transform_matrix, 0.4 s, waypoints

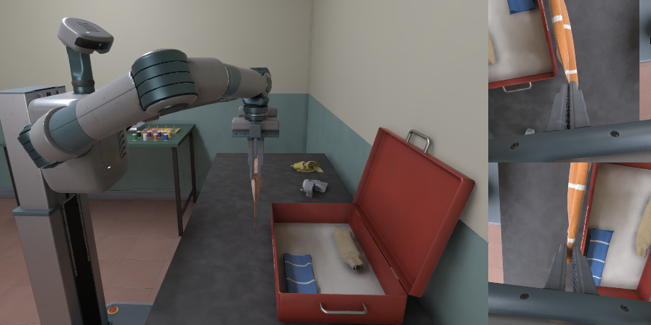R 592 -109 285, 0 1 -100, 100 -1 0, 10. L 593 101 283, 0 -2 -100, -100 1 0, 3. Base. Camera 615 -1025 625, -6 95 -31, 100 6 -1
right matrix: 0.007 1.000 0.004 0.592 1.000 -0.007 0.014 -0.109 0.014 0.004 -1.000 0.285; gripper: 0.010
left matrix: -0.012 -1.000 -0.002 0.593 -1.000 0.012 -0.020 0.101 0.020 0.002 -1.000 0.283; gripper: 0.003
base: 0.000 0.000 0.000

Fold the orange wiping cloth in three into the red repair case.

right matrix: -0.008 1.000 0.002 0.636 1.000 0.007 0.015 -0.123 0.015 0.002 -1.000 0.291; gripper: 0.006
left matrix: 0.007 -1.000 0.000 0.634 -1.000 -0.007 -0.014 0.088 0.014 0.000 -1.000 0.290; gripper: 0.000
